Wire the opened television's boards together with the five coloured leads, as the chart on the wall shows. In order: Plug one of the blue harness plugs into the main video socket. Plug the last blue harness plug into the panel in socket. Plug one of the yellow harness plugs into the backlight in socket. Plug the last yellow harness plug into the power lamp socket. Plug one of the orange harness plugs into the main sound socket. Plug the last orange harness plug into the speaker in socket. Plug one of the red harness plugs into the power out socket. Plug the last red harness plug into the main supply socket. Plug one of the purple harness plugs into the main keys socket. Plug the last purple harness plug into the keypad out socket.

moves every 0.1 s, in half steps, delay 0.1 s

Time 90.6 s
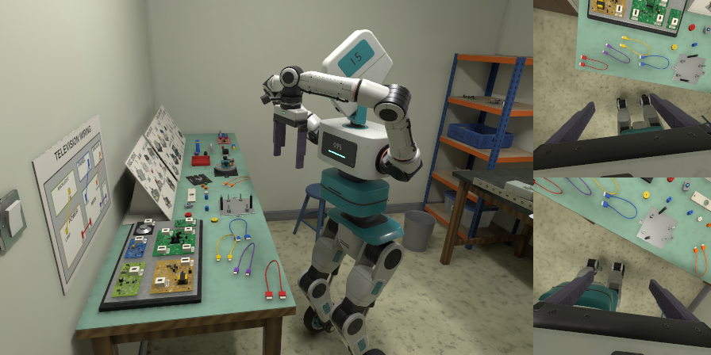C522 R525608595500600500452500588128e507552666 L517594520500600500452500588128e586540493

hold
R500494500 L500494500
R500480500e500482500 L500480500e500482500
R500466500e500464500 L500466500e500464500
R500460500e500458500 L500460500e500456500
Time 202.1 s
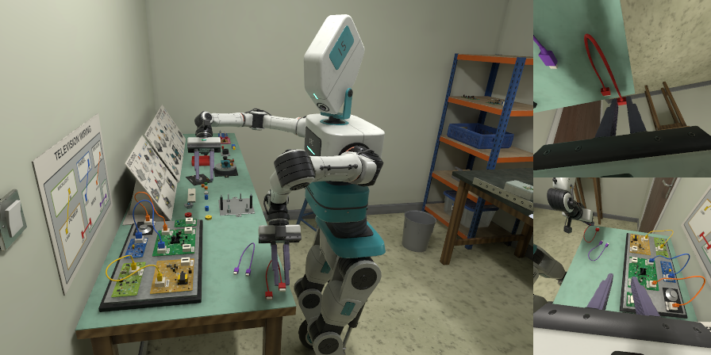C522 R442628555510571430401499486042e489589655 L513667457506575434600500508020e516574445

R517520472 L484416462534500503500
R516520473 L480414455534498503500
R518522473503500500500 L476410450534498503500
R518524473 L476410453537498503500
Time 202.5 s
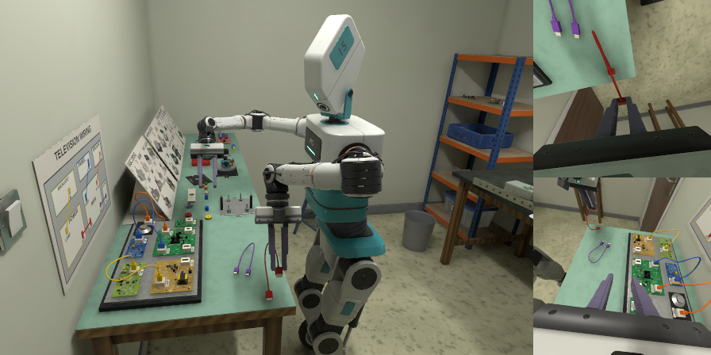C522 R446633549510572431401500486042e488591653 L509648449504590457600500509020e550569424

R517524472 L480410458537498503500
R516522473501500501500 L486412469537498503500
R517522475503500500500 L493418484537498503500
R517522472503500500500 L499432493535498504500
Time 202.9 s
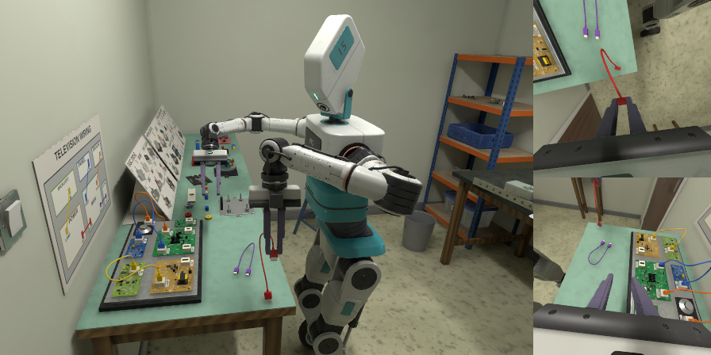C522 R449638543510573432401499485042e487592651 L506628442502599485599500510020e570576419

R517524472503498500500e492496483 L500446497535498504500
R517524472e492494483 L500454500537498503500
R516522473504500501500e493500484 L499456501538498504500
R516522473 L490460513538498504500
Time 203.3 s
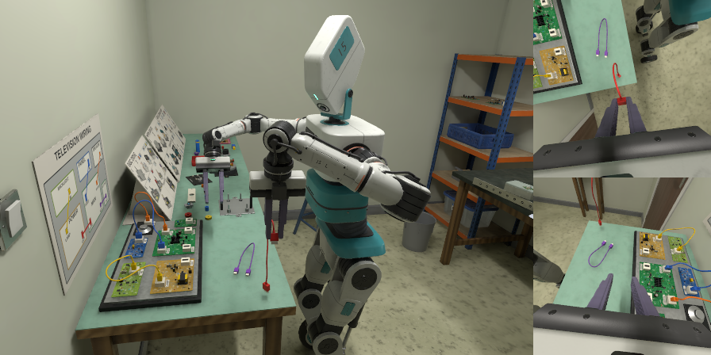C522 R453643537510574434401500485042e485592647 L505616441499599513599500511020e574579419

R517522472503500500500 L480468525535498504500e499488501
R516524473503500500500 L466480542528498503500
R516524473504500501500 L453494558520498503500
R516524473504500501500 L445502566510498501500
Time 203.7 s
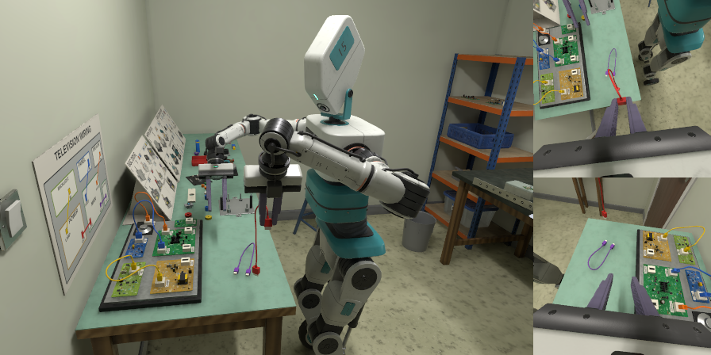C522 R457648531510576436401500485042e483593642 L500611448496593536599499513020e573577419

R514524472503500500500 L443500571504498501500
R514524472503500500500 L442500572
R514524472504500501500 L442500572500498503500
R513524473506500500500 L442502569e448462521
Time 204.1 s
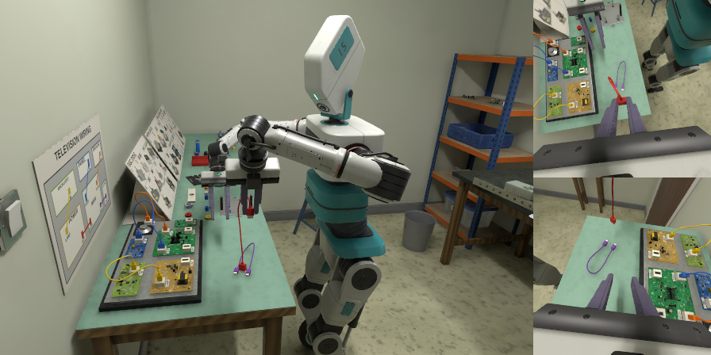C522 R460653525509578438401500485042e481594637 L488611464495592539599499514020e563569421

R513524473 L442506569501498501500e446462525
R513526473504500501500 L443518571501496501500
R513526473504498501500 L445530569
R511524472504498501500 L455536557
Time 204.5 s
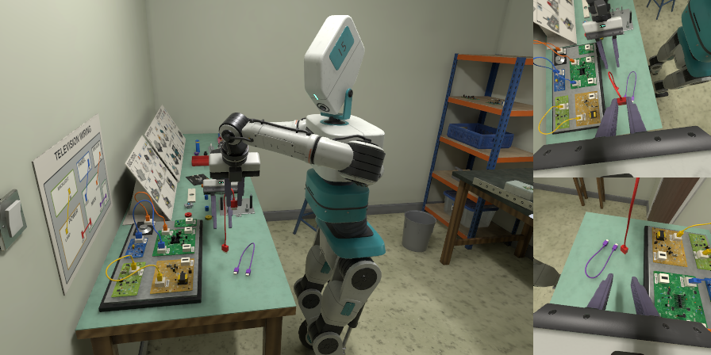C522 R463659519509580441401500484042e479595630 L475614479495592539599499515020e551562427

R510526473504500501500 L465538541
R507522476 L480534523
R504516482 L492526508
R501508490 L499514501500498500500e500498500
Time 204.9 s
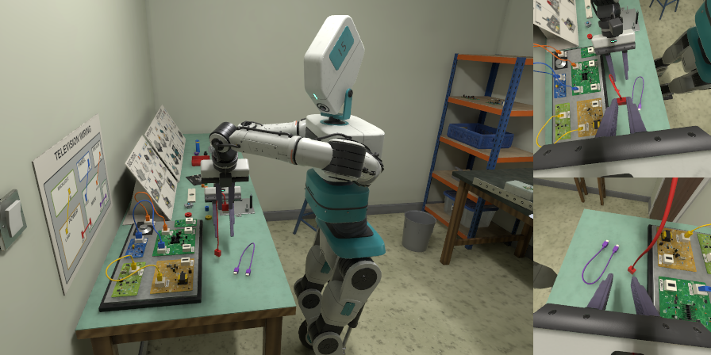C522 R465664513509582443401500484042e478597623 L469621487494592539599500515020e542561431

hold
hold
hold
hold
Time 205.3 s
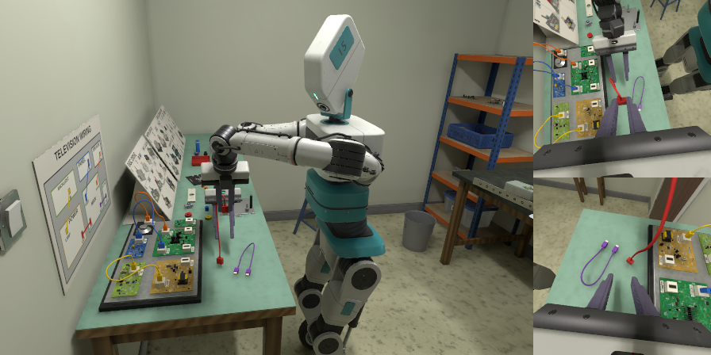C522 R465665512509582443401500484042e478597622 L469622487494592539599500516020e542561431

R500500500
hold
L500500500
hold
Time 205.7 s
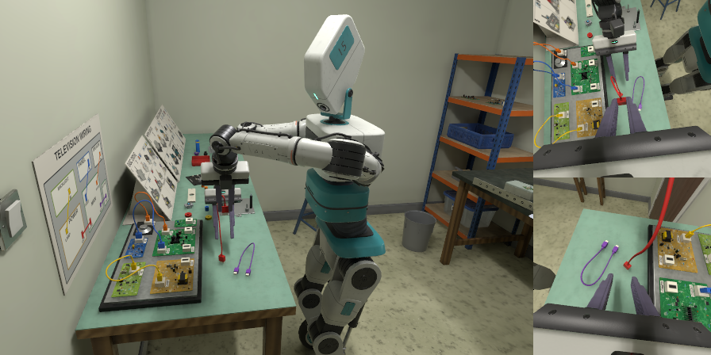C522 R465665512509582443401500484042e478597622 L469622487494592539599500516020e542561431

hold
hold
hold
hold
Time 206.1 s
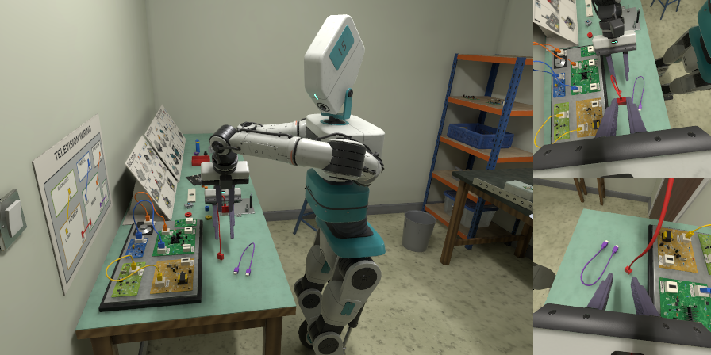C522 R465665512509582443401500484042e478597622 L469622487494592539599500516020e542561431

hold
hold
hold
hold
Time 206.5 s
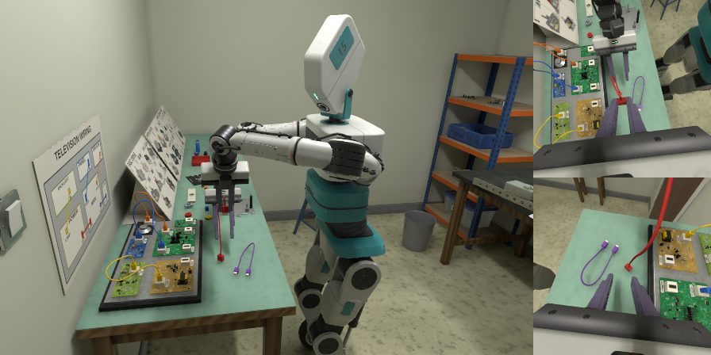C522 R465665512509582443401500484042e478597622 L469622487494592539599500516020e542561431

hold
hold
hold
hold
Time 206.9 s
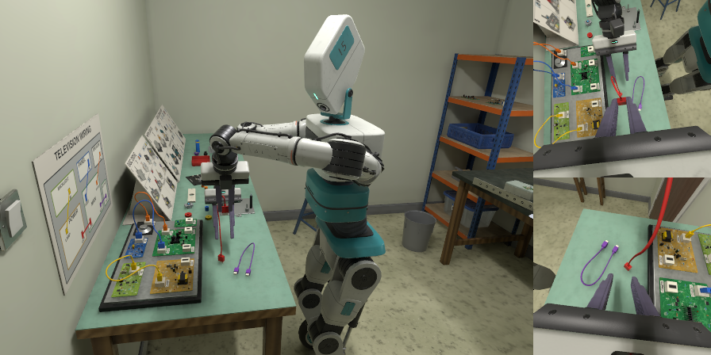C522 R465665512509582443401500484042e478597622 L469622487494592539599500516020e542561431

hold
hold
hold
hold
R504510496501514499500
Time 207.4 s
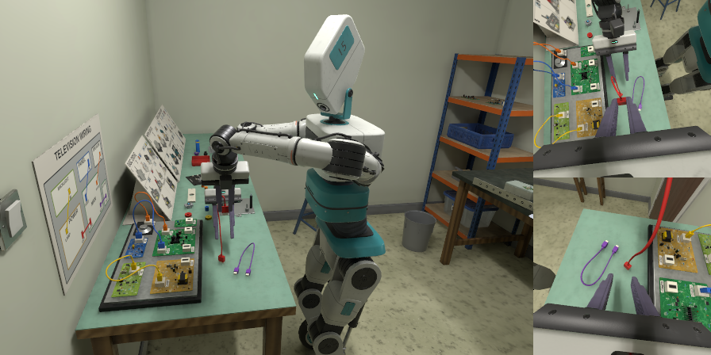C522 R465665512509582443401500484042e478597622 L469622487494592539599500516020e542561431

R508520492501530499500e497476494
R511520489501540499500e497472492
R510516487501542499500e497476483
R510516484499544499500e499490476
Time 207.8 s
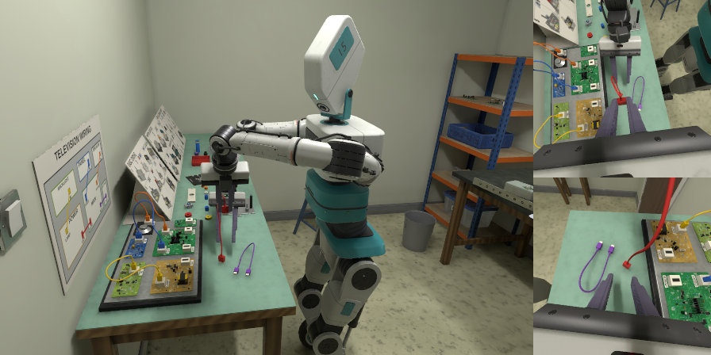C522 R466668511499582443400501503042e478594621 L469622487494592539599500516020e542561431

R510516484499544499500e499500473
R507516482500544497500e500514469 Le503496500
R500516477499544496500e501524462
R490514470499532499500
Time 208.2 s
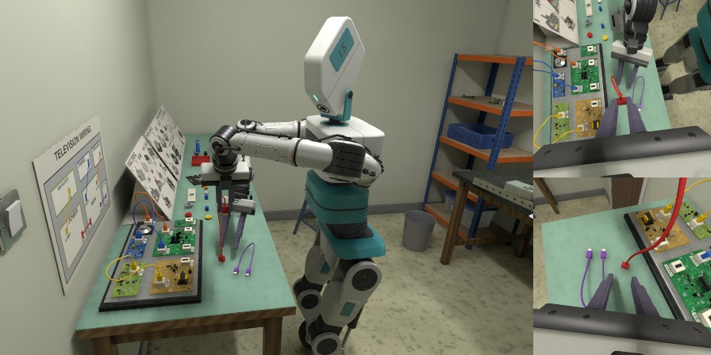C522 R468672507482582446406502535042e478594615 L469623487494592539599500516020e542562431

R480520466500518500500
R479514470
R484508479499502501460
R492502489499500501460
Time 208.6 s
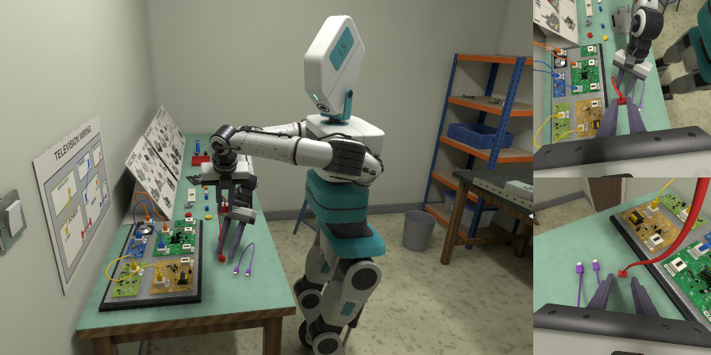C522 R465675500474582449413503550042e478598606 L469622487494592539599500516020e542561431

R499500496500500500460
hold
R500500500500500500467
hold
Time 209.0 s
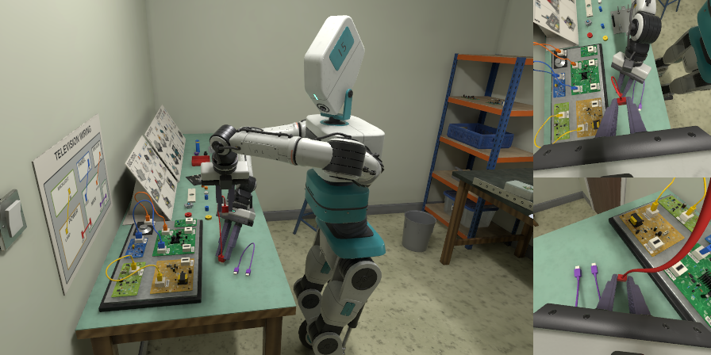C522 R464675499473582449413503550020e479598605 L469622487494592539599500516020e542561431

hold
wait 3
R493470501500496500500 L482492499501500501500
R486438503500492500500 L463484497
R475414506500488500500 L445482499504500501500
